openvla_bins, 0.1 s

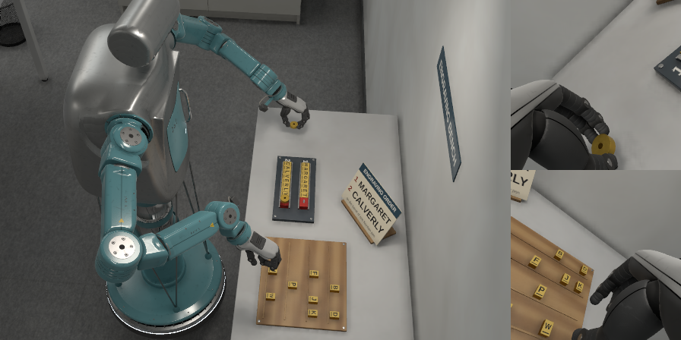R 21 249 1703, 0 64 77, 95 25 -20, 21, tips 15 22 124, 15 72 126, 6 43 74. L 132 -158 2199, 0 64 77, -100 -1 1, 21, tips 15 -27 124, 24 -63 125, 7 -64 125. Base. Camera 2446, 0 -64 -77

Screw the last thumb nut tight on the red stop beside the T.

128 128 128 128 128 128 54 128 128 128 128 128 128 128 128 128 129 141 116 128 121 119 17 128 127 128 127 129 127 128 128 128 128 128 128
